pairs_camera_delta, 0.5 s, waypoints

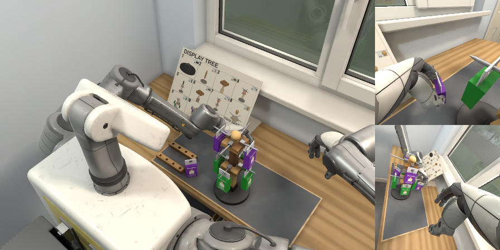R 383 113 1032, 5 69 72, -18 -70 69, 60, tips 12 12 134, 26 89 136, 7 89 136, -11 43 71. L 223 111 1425, 30 90 32, -86 40 -33, 40, tips 14 -22 134, 25 -79 135, 7 -79 135, -11 -44 68. Base. Camera 1192, -5 -69 -72

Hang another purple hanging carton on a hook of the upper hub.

R: position x=+0 y=+0 z=+0 grip=+1 thumb thumb_x=+0 thumb_y=+0 thumb_z=+0 index index_x=+0 index_y=+0 index_z=+0 middle middle_x=+0 middle_y=+0 middle_z=+0 ring ring_x=+0 ring_y=+0 ring_z=+0 | L: position x=+6 y=-55 z=-72 rotation rx=+2.4 ry=+18.2 rz=+19.9 grip=-15 thumb thumb_x=+1 thumb_y=-14 thumb_z=-3 index index_x=-1 index_y=+8 index_z=-1 middle middle_x=+0 middle_y=+8 middle_z=-2 ring ring_x=+0 ring_y=-1 ring_z=-5 | base forward=+0 left=+0 turn_left=+0.0
